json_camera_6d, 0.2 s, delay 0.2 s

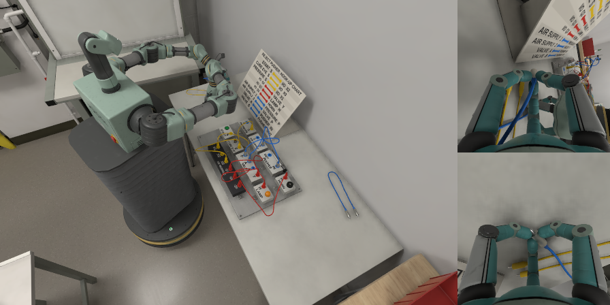R -80 -296 1497, -1 57 82, -58 -67 46, 11, tips 0 -12 130, 14 8 130, -11 4 129. L -11 -435 1484, 73 68 9, 38 -29 -88, 7, tips 0 12 144, 10 -6 144, -9 -6 143. Base. Camera 1044, 0 -57 -82
{"right": {"position": [-0.080, -0.296, 1.497], "rotation": [-0.817, 0.471, -0.333, -0.577, -0.672, 0.464], "gripper": 0.011, "thumb": [0.000, -0.012, 0.130], "index": [0.014, 0.008, 0.130], "middle": [-0.011, 0.004, 0.129]}, "left": {"position": [-0.011, -0.435, 1.484], "rotation": [0.565, -0.677, 0.472, 0.381, -0.292, -0.877], "gripper": 0.007, "thumb": [0.000, 0.012, 0.144], "index": [0.010, -0.006, 0.144], "middle": [-0.009, -0.006, 0.143]}, "base": [0.000, 0.000, 0.000]}

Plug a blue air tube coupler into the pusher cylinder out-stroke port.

{"right": {"position": [-0.079, -0.315, 1.468], "rotation": [-0.817, 0.471, -0.333, -0.577, -0.672, 0.465], "gripper": 0.000, "thumb": [0.000, -0.009, 0.129], "index": [0.006, 0.002, 0.125], "middle": [-0.007, 0.006, 0.128]}, "left": {"position": [-0.011, -0.440, 1.476], "rotation": [0.565, -0.676, 0.474, 0.385, -0.292, -0.875], "gripper": 0.015, "thumb": [0.000, -0.008, 0.132], "index": [-0.018, 0.010, 0.119], "middle": [0.015, 0.009, 0.123]}, "base": [0.000, 0.000, 0.000]}
